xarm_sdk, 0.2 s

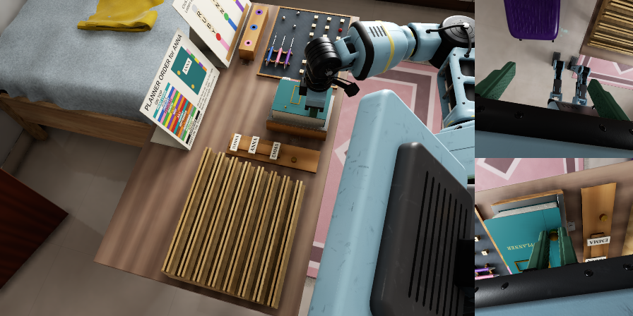R 399 -454 116, 0 2 -100, -7 100 2, 15. L 369 225 389, 0 0 -100, 0 -100 0, 110. Base. Camera 356 151 1036, 20 -40 -89, -95 -29 -9
right.set_servo_cartesian([399.4, -454.2, 115.8, 179.0, 0.2, -176.2])
right.set_gripper_position(115)
left.set_servo_cartesian([369.4, 224.7, 388.8, 180.0, -0.1, 0.1])
left.set_gripper_position(850)
base.move(0.0, 0.0, 0.0)

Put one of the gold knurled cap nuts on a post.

right.set_servo_cartesian([399.5, -453.9, 114.6, 178.9, -0.1, -181.7])
right.set_gripper_position(0)
left.set_servo_cartesian([369.7, 224.5, 388.7, 180.0, -0.1, 0.1])
